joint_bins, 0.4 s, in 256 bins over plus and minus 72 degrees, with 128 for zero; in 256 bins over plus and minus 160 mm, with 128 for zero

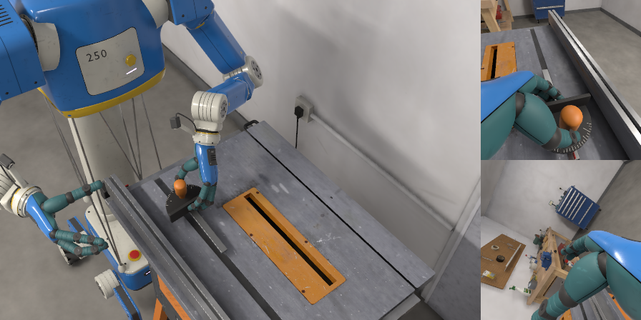R joints -7 38 12 132 60 -35 94, 523 -239 302, 47 87 12, 87 -44 -23, 96, tips 15 -12 123, 21 106 124, 4 106 125. L joints 14 29 -34 130 31 -81 73, 418 2 75, -19 -59 -78, -97 -3 26, 54, tips 15 -15 124, 21 -82 125, 3 -85 125. Torso joints 666. Camera 1162 -396 1119, -54 41 -74, 60 80 1

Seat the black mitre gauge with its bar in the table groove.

128 128 128 128 128 128 128 255 128 128 128 128 128 128 128 128 128 127 128 127 127 127 129 128 104 128 128 128 128 128 128 128 128 128 128
